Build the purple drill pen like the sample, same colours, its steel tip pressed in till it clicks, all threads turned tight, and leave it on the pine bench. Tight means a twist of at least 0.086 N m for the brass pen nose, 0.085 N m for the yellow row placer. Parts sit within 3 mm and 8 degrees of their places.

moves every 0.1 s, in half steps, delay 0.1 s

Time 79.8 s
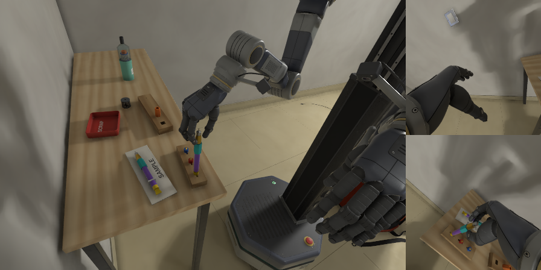C542 R504591351498600498429497429023t515528624i524566625m506566625r490540566l479540559e574581413 L553570294465594498561524575096t515512623i521394624m504394625r487393622l472396602e623589347

R499498503498394501500
R499498503499394498500
R499498503501394497500e424454476
R499498503500394500500
R500498500500394500500
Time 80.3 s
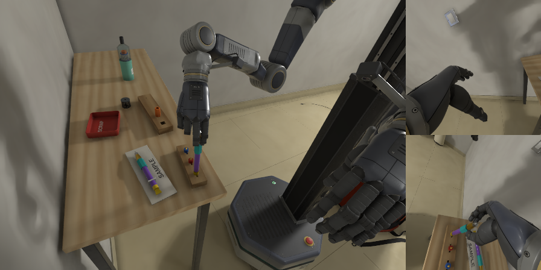C542 R504591351500600497511497401023t515528624i524566625m506566625r490540566l479540559e560575412 L553570294465594498561525575096t515512623i521394624m504394625r487393622l472396602e623589347

R499498503500396500500
R499498503500400500500
R501498502500414500500
R502498504500430500500
R503498503500454500500
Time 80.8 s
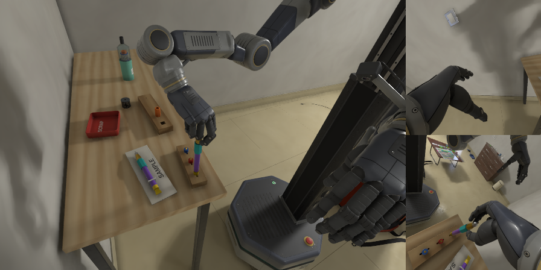C542 R503591351503600498588497452023t515528624i524566625m506566625r490540566l479540559e538549404 L553570294465594498561525575096t515512623i521394624m504394625r487393622l472396602e623589347

R503498503
hold
hold
Rm500499500
R503500503t500504500i500496500m500495500
